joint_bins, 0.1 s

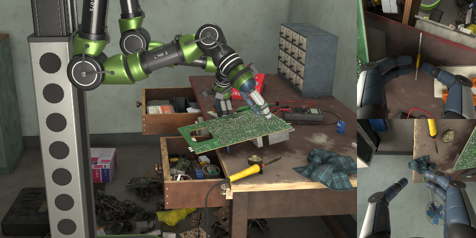R joints 7 -17 128 -31 -69 -94, 476 -299 225, 56 11 -82, -18 98 1, 36, tips 0 -27 146, 12 26 147, -12 26 147. L joints -7 -1 84 -29 -95 -69, 438 209 10, 3 -15 -99, -23 96 -15, 17, tips 0 18 129, 12 -17 131, -12 -17 130. Torso joints 714. Base. Camera 198 -1480 637, 4 94 -34, 100 -4 -1

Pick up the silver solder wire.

128 128 128 128 128 128 73 128 128 128 128 128 128 128 128 128 128 128 128 128 128 128 35 128 128 128 128 128 128 128 128 128 128 128 128 128
